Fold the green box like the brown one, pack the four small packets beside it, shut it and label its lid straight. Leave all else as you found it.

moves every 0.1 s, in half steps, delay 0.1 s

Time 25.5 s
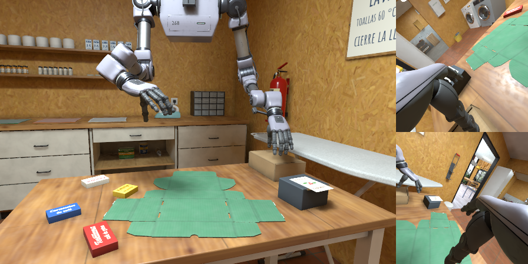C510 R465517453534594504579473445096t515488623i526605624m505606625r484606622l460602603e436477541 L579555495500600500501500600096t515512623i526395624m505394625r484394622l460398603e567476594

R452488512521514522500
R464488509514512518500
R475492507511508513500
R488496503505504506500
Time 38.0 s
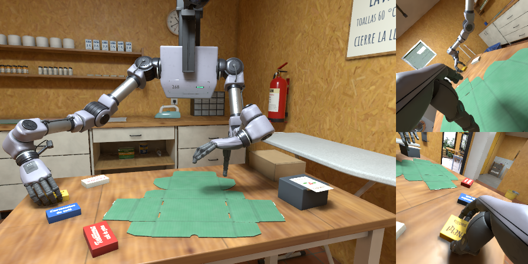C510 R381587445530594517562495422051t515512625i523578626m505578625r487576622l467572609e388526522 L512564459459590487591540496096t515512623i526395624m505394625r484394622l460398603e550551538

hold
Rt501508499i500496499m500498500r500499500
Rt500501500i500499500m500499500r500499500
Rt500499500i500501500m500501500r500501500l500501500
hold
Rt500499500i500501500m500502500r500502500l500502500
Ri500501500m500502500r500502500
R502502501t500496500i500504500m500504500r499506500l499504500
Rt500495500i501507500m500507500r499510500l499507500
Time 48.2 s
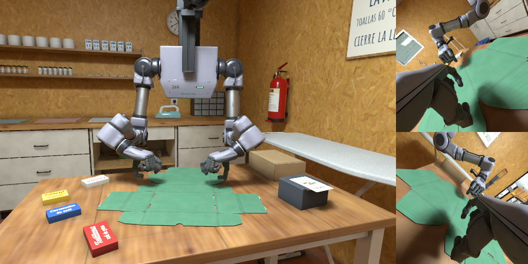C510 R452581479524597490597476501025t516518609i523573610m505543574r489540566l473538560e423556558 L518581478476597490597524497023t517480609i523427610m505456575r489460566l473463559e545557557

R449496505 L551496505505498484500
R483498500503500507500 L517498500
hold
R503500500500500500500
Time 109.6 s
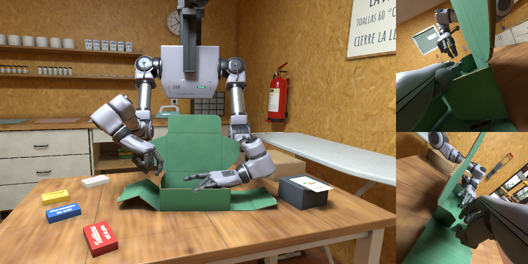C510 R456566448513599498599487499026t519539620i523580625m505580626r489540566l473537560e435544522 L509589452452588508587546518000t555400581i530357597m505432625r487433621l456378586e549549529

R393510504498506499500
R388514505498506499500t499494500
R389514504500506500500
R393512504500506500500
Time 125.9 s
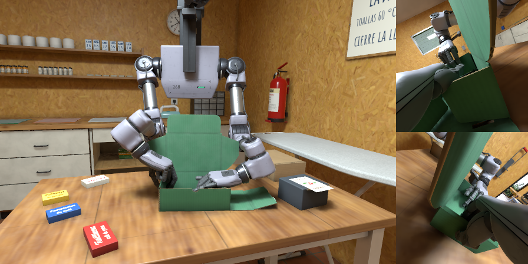C510 R472579450508600501600492505012t514534623i522561624m505561624r488544557l472539551e451543523 L509589452453588508587545518000t551403585i523422625m505431625r487432622l456378586e548549529

R486500502503502472500
R486502502502502470500 Lr500501500
R485502504502502470500 Lm500502501
R485502504502502470500 Lm500502502
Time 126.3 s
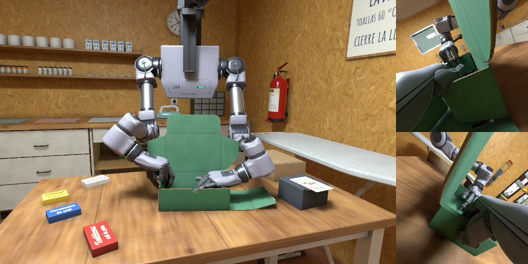C510 R471579450525597501597475505012t514534623i522560625m505561625r488545557l472540551e443545524 L509589452454588508588544518000t551403585i523422625m505432624r487432622l456378586e548549529

R486502502503502468500 Lm500503502
R486502502502502470500 Lm500504502
R488502503502502480500
hold
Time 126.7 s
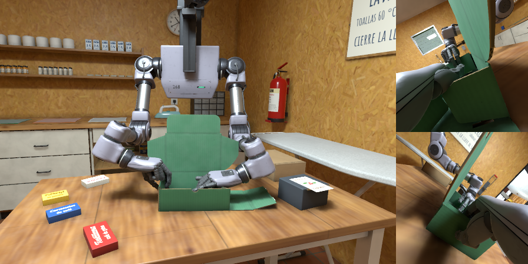C510 R470579450545590501589455506012t515534623i522561625m505561625r488544558l472540551e433546524 L509589452453588508587546518000t552403585i523422625m505433626r487433622l456378586e549549529

hold
hold
R498500503502502514500
R500500503503502530500
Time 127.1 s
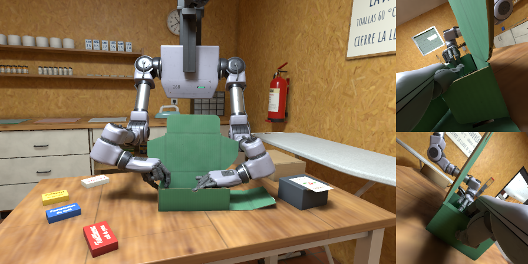C510 R470579450547588501588453505012t514535623i522561625m505561625r488544558l472540551e432546525 L509589452452587508587546518000t552403585i523422625m505433626r487433622l456378586e549549529

R505502504503502537500t504529486m500485492
R505504504503500537500t504531486i499481493m500482492 Lm500498498
R506504505503500540500 Lm500496498
R506504505504500535500 Lm500494498
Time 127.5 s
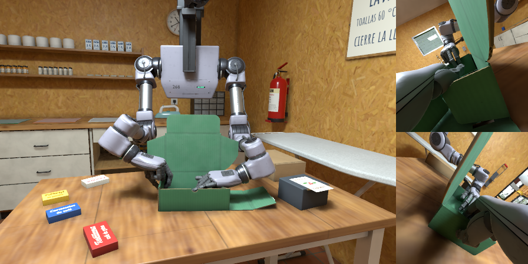C510 R470579450524597500597476504007t514537623i522559625m505559625r488543555l472540551e442545524 L509589452452587508587546518000t552403585i523422625m505434626r487433622l456378586e549549529

R504504505505500511500 Lm500498500
R498502503502500487500t505530485i499484493 Lm500502501
R495502504502500474500
R493502503502500470500
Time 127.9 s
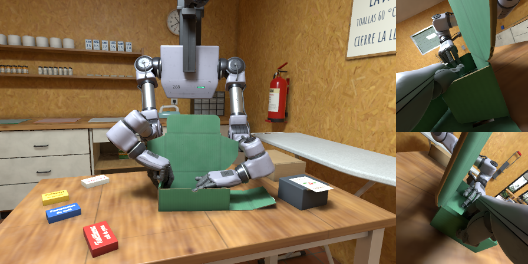C510 R470579450514599501599485504005t514537623i521557624m505557624r488544556l472540551e447544524 L509589452453588508588545518000t551403585i523422625m505430625r487432622l456378586e548549529

R493502503502500470500 Lm500503500
R493502503501500468500 Lm500504500
R493502503502500467500 Lm500506500r500499500
R495500504502502470500 Lm500502500
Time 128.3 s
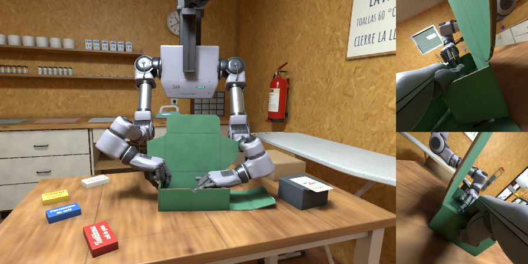C510 R470579450535594501594465505005t514538623i521557625m505557625r488544557l472540551e437545524 L509589452453588508587545518000t551403585i523422625m505431625r487433622l456378586e548549529

R498500503501502481500 Lm500503500
hold
Rt505528487m500484491 Lm500504500r500501500
hold
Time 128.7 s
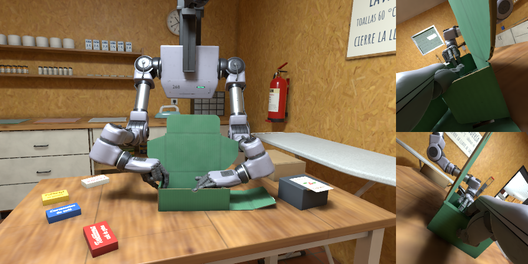C510 R469579450546589501588454504005t514539623i521559625m505558626r488543556l472540551e432546525 L508589452453588508587546518000t551403585i523422625m505432625r487432622l456378586e549549529

R500498503501500498500 Lm500505499
R503498502506500512500
R507498500511498525500
R512500501513498534500
R513504502514498535500
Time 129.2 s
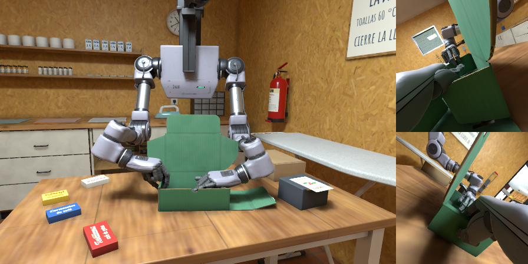C510 R469579450538593504593462503004t513539623i521558625m505558626r488543555l472540551e436545523 L508589451452588508587546518000t551403585i523422625m505433625r487433622l456378586e549549529

R512510504517496532500
R512516504520496524500t507527487m500484490r500501503 Lm500499501
R509520504520498517500 Lm500498502
R508524506522498511500t506530485i499484493m500485491 Lm500497502
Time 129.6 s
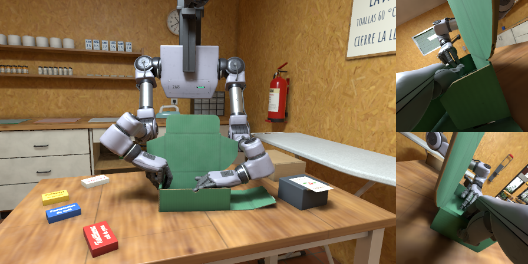C510 R470578449517598511598483502004t513539623i521557625m505558626r488542552l472540551e445541519 L508589451452587508587546518000t552403585i523422625m505433625r487433622l456378586e549549529

R505532506524498508500
R505538506525498506500 Lm500498502
hold
R504540508
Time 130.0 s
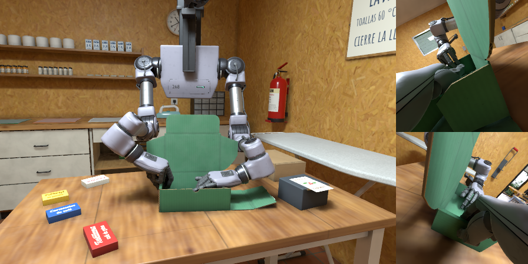C510 R470578449514598516599485503004t512538623i521557625m505557625r488542551l472540551e445539516 L508589452452587508587547518000t552403585i523422625m505432625r487433622l456378586e549549529

Lt499500501
hold
hold
Lt504496493i504457490m500428489r495447495
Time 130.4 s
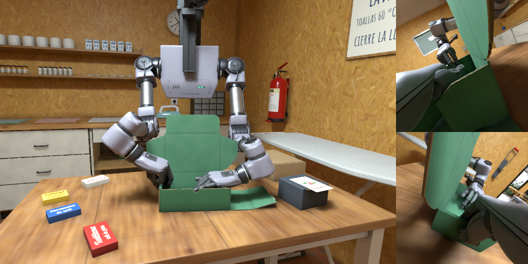C510 R470578449514598515599485503004t512538623i521557625m505557625r488542551l472540551e446539517 L508589452451587507587547518000t551404586i523422625m505432625r487433622l456378586e549549529

Lt505493489i506439477m500399450r493429482
Lt503493490i506448476m500420455
Li503478484m500479481
Li501493493m500506509r499490491
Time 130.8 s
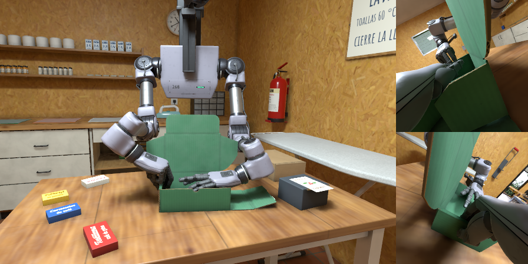C510 R470578448514598516599485503004t512538623i521557625m505557625r488542551l472540551e446539516 L508590452452588507587546518032t556397576i529363604m505336587r481364606l456378586e549549529

Lt501500499i501495494r499493493
Lm500505506
Lt500500499r500497497
Lt499500500i500499499
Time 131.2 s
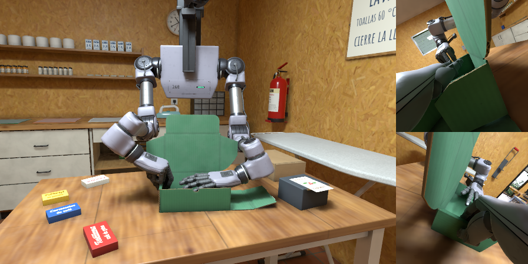C510 R470578448514598516599485503004t512538623i521557625m505557625r488542551l472540551e446539516 L508590452453588507587546518030t556396574i530358597m505346601r480356598l456378586e549549529

R503534510514500505500 L501502508
R504524508504496505500 L501484506504500501500
R504514505498494506500 L508468503500498500500
R504508505496494505500 L522458504497496500500
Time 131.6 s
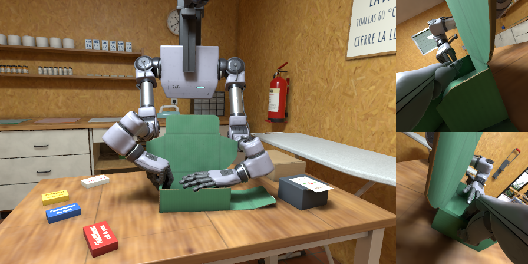C510 R470579448513599511599487505003t513539623i521557625m505558625r488542552l472540551e446540517 L508587452453588508587545519029t555396574i530357597m505347602r480355597l456378586e549550530

R503504502498496503500 L543462509499492502500
L558466512499488502500
L549476514499488502500
L524490508
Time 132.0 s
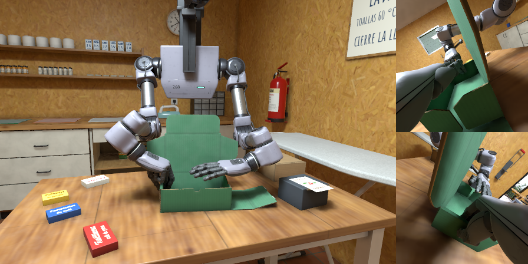C510 R471579448511599509599488508003t513539623i521557625m505558625r488543556l472540551e447540518 L518579454452588502586546524029t555396574i530357597m505347602r480355597l456378586e556551534

hold
L498502499
hold
hold
hold
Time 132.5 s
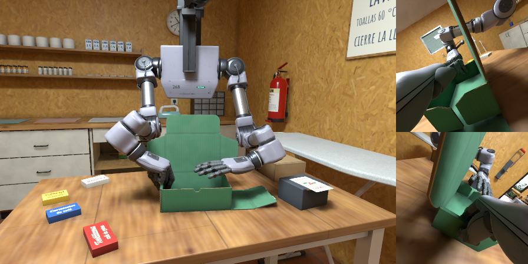C510 R471579448511599510599488507003t513539623i521557625m505558625r488543556l472540551e447540517 L519578454452588502585546525029t555396574i530357597m505347602r480355597l456378586e559551537

L500504500
hold
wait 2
B499496501
B498486504
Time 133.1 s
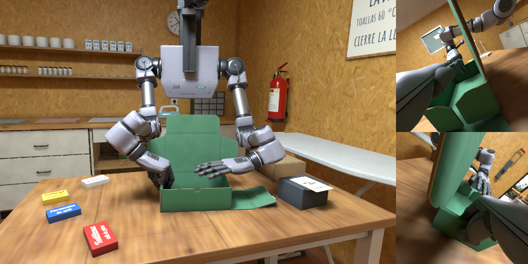C510 R471579448511599510599488508003t513539623i521557625m505558625r488543556l472540551e447539517 L519579454452588502585546525029t555396574i530357597m505347602r480355597l456378586e559551536

L498502503 B496472508
B495458512
B493447516
B492443517
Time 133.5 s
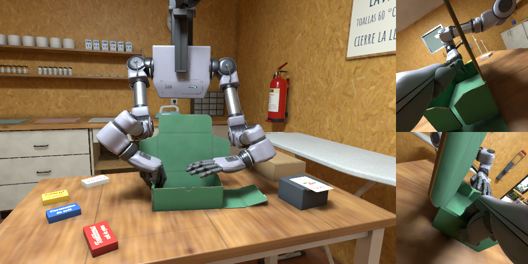C510 R461579450511599510599488510003t513539623i521558625m505558625r488543556l472540551e438539518 L509579457452588500584546527029t555396574i530357597m505347602r480355597l456378586e550551540

L500502500 B492442517
B493446516
B495455513
B496467510
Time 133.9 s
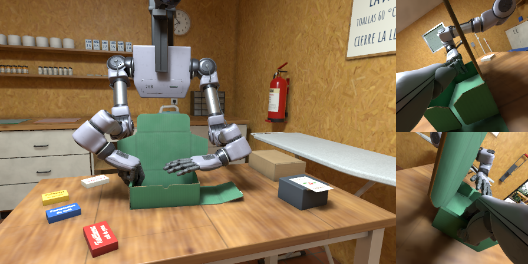C510 R442579452510599511598488515003t513539623i521558625m505558625r488543556l472540551e417539519 L490579462452587498583547531029t555396574i530357597m505347602r480355597l456378586e527551546

B497482506
hold
hold
hold
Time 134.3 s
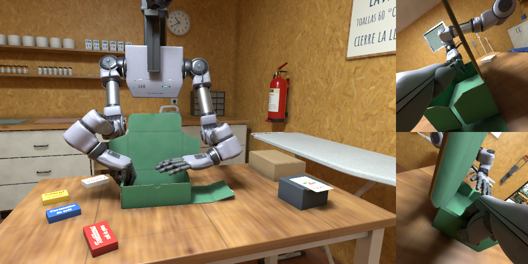C510 R437579452510599511598488517003t513539623i521557625m505558625r488543556l472540551e408539519 L485579463452588497582546533029t555396574i530357597m505347602r480355597l456378586e518551549

hold
hold
hold
R502502501 L542490510497500493500
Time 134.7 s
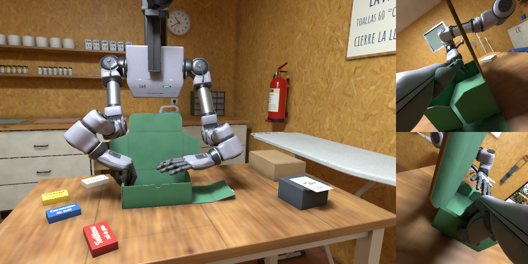C510 R438579452510599511598489517003t513539623i521557625m505558625r488543556l472540551e408539519 L486579463452588497582546533029t555396574i530357597m505347602r480355597l456378586e518551549

R503504500 L583478518497498488500
R506506499499498502500 L604472523496498485500
R506506499 L601474521495498486500
R503508500 L596476520495498486500
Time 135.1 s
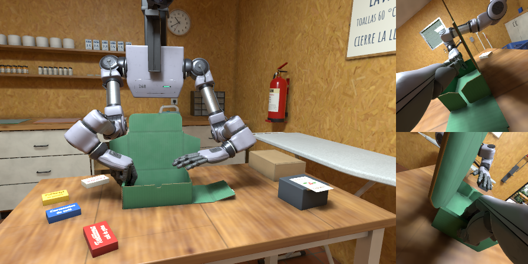C510 R438579452509599511598489517003t513539623i521557625m505558625r488543556l472540551e409539519 L503575466460591494586540532029t555396574i530357597m505347602r480355597l456378586e531549553

R503510500500500503500 L596476520496498485500
L598476519496498485500
R504512501499498502500 L598476519495500486500
R504514501 L598484521496500485500
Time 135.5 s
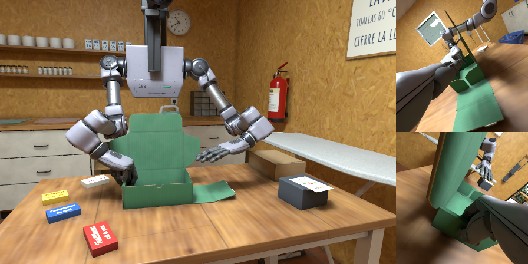C510 R438579452508599511598490518003t513539623i521557625m505558625r488543556l472540551e409539518 L524569470470595490589532532029t555396574i530357597m505347602r480355597l456378586e549541559

L598496521500498483500
L594518521504498481500
L590536518506500477500
L586544518508500476500
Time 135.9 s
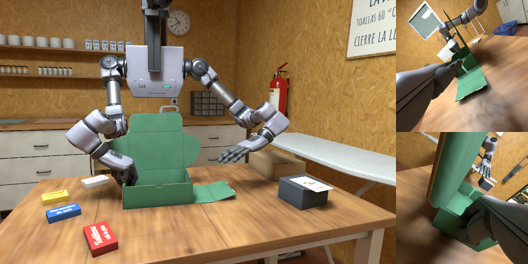C510 R439579452508599510598491519003t513539623i521557625m505557625r488543556l472540551e410538518 L546571475483598491592519533029t555396574i530357597m505347602r480355597l456378586e562531564

L582542517506498477500
L551526512505500486500
hold
L501500498
